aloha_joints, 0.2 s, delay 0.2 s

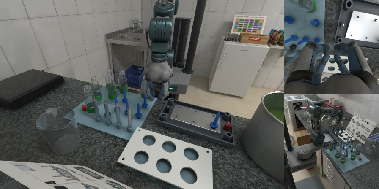R joints -13 2 -9 121 -1 67 -41, 491 90 150, 0 1 -100, 61 79 1, 28, tips 0 -24 157, 23 0 157, 0 23 158, -23 0 157. Torso joints 541. Base. Camera 978 228 484, -77 -32 -55, -39 92 1
[-0.222, 0.038, -0.157, 2.117, -0.020, 1.176, -0.709, 0.17, 0.000, -0.024, 0.157, 0.023, 0.000, 0.157, 0.000, 0.023, 0.158, -0.023, 0.000, 0.157, 0.541, 0.000, 0.000, 0.000]

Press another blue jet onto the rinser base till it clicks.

[-0.082, 0.069, -0.124, 2.141, -0.005, 1.128, -0.832, 0.17, 0.000, -0.024, 0.157, 0.023, 0.000, 0.157, 0.000, 0.023, 0.158, -0.024, 0.000, 0.157, 0.541, 0.000, 0.000, 0.000]
